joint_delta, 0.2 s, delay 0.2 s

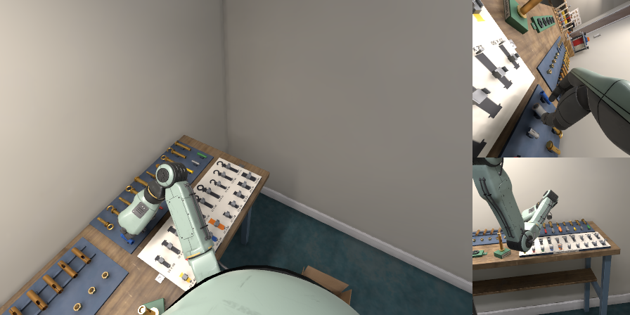R joints -41 15 103 52 -109 -110, 324 431 63, 9 48 -88, -96 28 5, 19, tips 19 30 149, 20 82 150, 8 53 90, -13 48 80. Torso joints 663. Base. Camera 105 21 790, 63 18 -76, 27 -96 0

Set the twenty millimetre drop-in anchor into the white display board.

R500498482495512484501t500500500i500500500m500500500r500500500
